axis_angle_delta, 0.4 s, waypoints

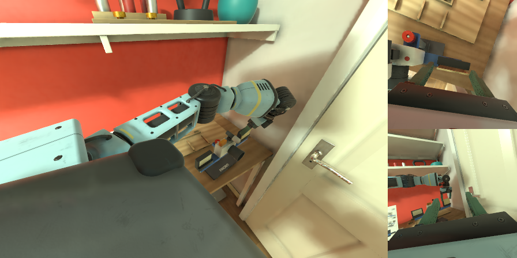R 386 -176 262, 63 69 36, 74 -67 -1, 62. L 642 286 212, 1 39 -92, 100 -2 0, 86. Base. Head 51 39. Camera 112 67 616, 49 61 -63, 78 -63 0

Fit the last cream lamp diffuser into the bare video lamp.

right position: 0.0 0.0 0.0
left position: -0.3 -0.3 2.7; rotation: -0.99 0.11 0.03 0.9
base: 0.0 0.0 0.0
